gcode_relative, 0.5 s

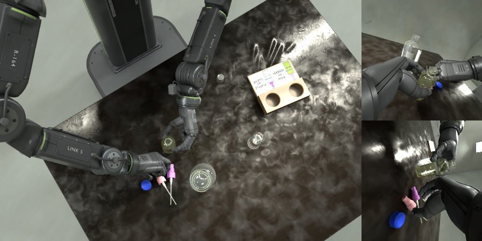R 497 -207 53, 47 -1 -88, 2 100 0, 32, tips 13 17 105, 20 62 105, 5 62 105, -9 34 56, -18 33 50. L 452 -130 94, 13 -87 -47, -99 -15 1, 30, tips 12 -15 104, 20 -58 105, 5 -57 105, -9 -36 47, -18 -35 43. Base. Camera 662 -230 1287, -20 13 -97, 54 84 0

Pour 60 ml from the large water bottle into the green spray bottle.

T1 G91 G1 X3.3 Y0.3 Z-27.4 A0.0 B0.0 C0.0 S32.6
T2 G91 G1 X0.0 Y0.0 Z0.0 A0.0 B0.0 C0.0 S15.8
